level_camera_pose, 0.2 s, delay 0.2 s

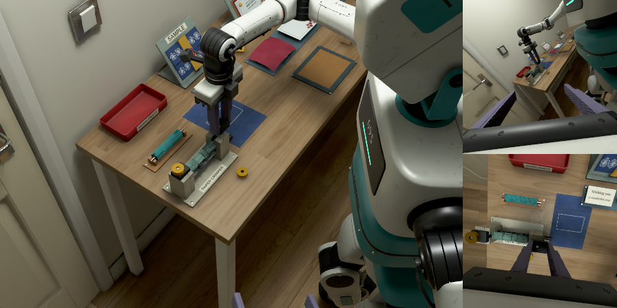R -30 1021 887, 0 100 0, 58 0 81, 37. L 74 897 364, -21 37 90, 95 30 10, 128. Base. Camera 1956, 0 79 61, 100 0 0
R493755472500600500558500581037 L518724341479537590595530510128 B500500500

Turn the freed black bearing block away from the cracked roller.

R493755472500600500558500581009
